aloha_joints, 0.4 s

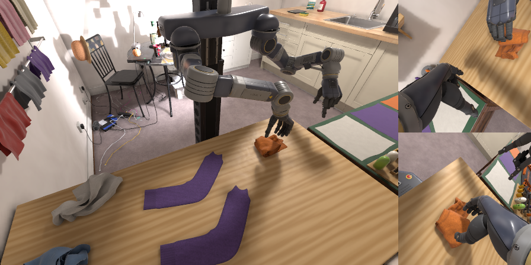R joints 11 95 -105 85 107 -56 -29, 418 52 872, 4 -27 -96, -13 96 -27, 63, tips 15 8 124, 21 86 125, 4 86 125, -13 86 122, -28 89 109. L joints 85 57 -69 110 75 -83 -18, 424 320 923, 0 0 -100, -85 52 0, 70, tips 15 12 123, 15 -103 125, 6 -43 74, -10 -40 66, -22 -39 60. Torso joints 531. Base. Camera 836 -507 1449, -67 31 -67, 44 90 -3
[1.492, 0.992, -1.197, 1.922, 1.301, -1.449, -0.315, 0.73, 0.015, 0.012, 0.123, 0.015, -0.103, 0.125, 0.006, -0.043, 0.074, -0.010, -0.040, 0.066, -0.022, -0.039, 0.060, 0.187, 1.658, -1.841, 1.484, 1.865, -0.972, -0.510, 0.66, 0.015, 0.008, 0.124, 0.021, 0.086, 0.125, 0.004, 0.086, 0.125, -0.013, 0.086, 0.122, -0.028, 0.089, 0.109, 0.531, 0.000, 0.000, 0.000]

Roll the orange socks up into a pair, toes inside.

[1.493, 0.991, -1.198, 1.922, 1.300, -1.449, -0.317, 0.73, 0.015, 0.012, 0.123, 0.015, -0.106, 0.124, 0.006, -0.043, 0.074, -0.010, -0.040, 0.066, -0.021, -0.039, 0.060, 0.426, 1.557, -1.805, 1.607, 1.882, -0.825, -0.634, 0.75, 0.015, 0.004, 0.124, 0.021, 0.091, 0.125, 0.004, 0.091, 0.125, -0.013, 0.091, 0.122, -0.028, 0.092, 0.108, 0.531, 0.000, 0.000, 0.000]
